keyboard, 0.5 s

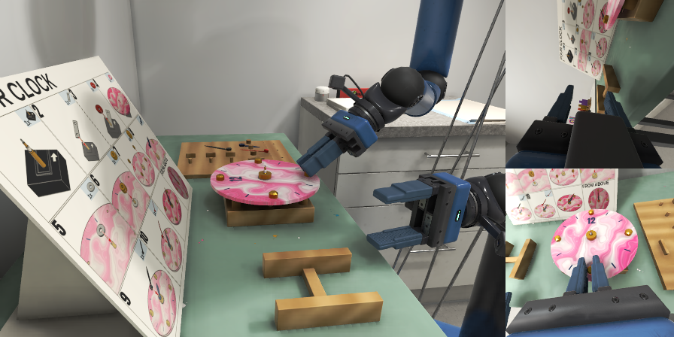R 106 229 616, -76 61 -21, -26 0 97, 13. L 182 237 430, -94 0 -33, 0 100 0, 60. Base. Camera 1157, 0 36 93, 100 -1 0

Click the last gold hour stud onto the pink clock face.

R> f4 x13
